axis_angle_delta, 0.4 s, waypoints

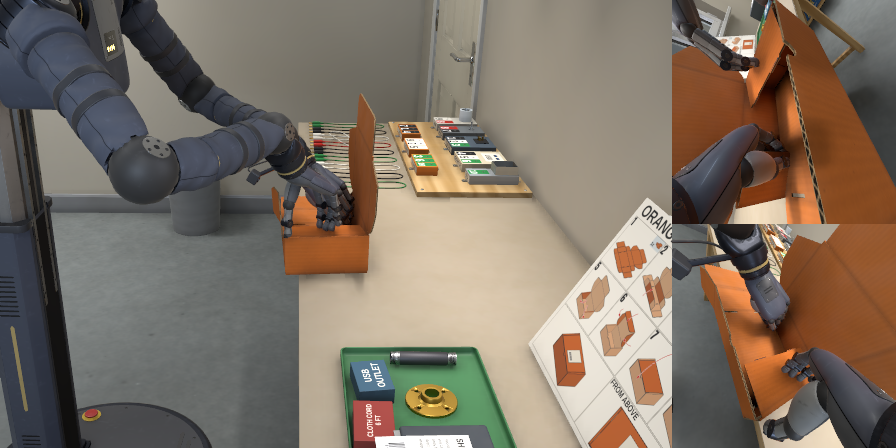R 480 -83 934, -5 -7 -100, 72 69 -9, 72, tips 15 3 124, 21 90 126, 4 91 125, -12 91 121, -28 92 108. L 542 110 858, 43 24 -87, -49 87 0, 0, tips 17 -58 121, 19 -72 124, 1 -58 130, -12 -54 121, -24 -56 109. Base. Camera 524 -1392 1505, 1 92 -40, 100 0 3

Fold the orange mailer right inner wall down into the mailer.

right position: 1.5 -0.6 -0.2; rotation: -0.09 0.12 0.99 17.5; gripper: 7.3; thumb: 0.0 0.1 0.0; index: 0.0 -0.1 0.0; middle: 0.0 0.2 0.0; ring: 0.0 0.0 0.0; little: 0.0 0.0 0.0
left position: -0.3 0.3 -2.0; rotation: 0.36 0.93 0.03 3.0; thumb: 0.5 -3.3 -2.4; index: 0.2 0.9 -0.1; middle: 0.5 2.4 -1.2; ring: 0.1 0.3 -0.1; little: -0.4 -0.3 0.1
base: 0.0 0.0 0.0
